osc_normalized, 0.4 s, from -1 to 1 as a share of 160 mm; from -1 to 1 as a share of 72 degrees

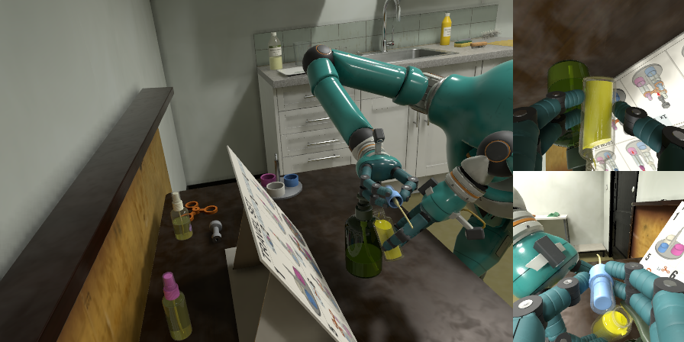R 501 1 191, 55 83 -9, 83 -55 4, 14, tips 0 -15 144, 12 14 145, -12 17 146. L 515 15 106, 44 -50 -75, 89 38 26, 28, tips 0 23 144, 12 -22 146, -12 -22 146. Base. Camera 1008 403 527, -45 -80 -39, -84 53 -11

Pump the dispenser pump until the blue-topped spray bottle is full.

[-0.004, -0.002, 0.101, 0.000, 0.000, 0.000, 1.00, 0.000, 0.013, -0.013, 0.000, -0.013, -0.006, 0.000, -0.019, -0.013, 0.000, 0.000, 0.000, 0.000, 0.000, 0.000, 0.79, 0.000, 0.000, 0.000, 0.000, 0.000, 0.000, 0.000, 0.000, 0.000, 0.000, 0.000, 0.000]
